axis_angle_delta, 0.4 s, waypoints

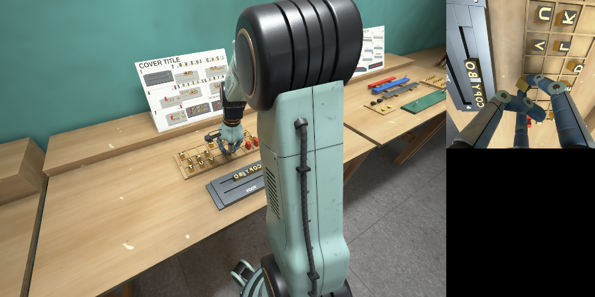R 328 -272 67, 4 -3 -100, 64 -76 5, 26, tips 0 29 103, 18 9 149, -12 9 146. Base. Camera 27 146 577, 45 -57 -69, -78 -62 0

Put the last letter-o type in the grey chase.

position: 0.9 -2.7 0.1; rotation: -0.64 -0.61 0.46 17.7; gripper: 1.1; index: -0.8 -0.2 -0.2; middle: 0.7 -0.1 -0.3
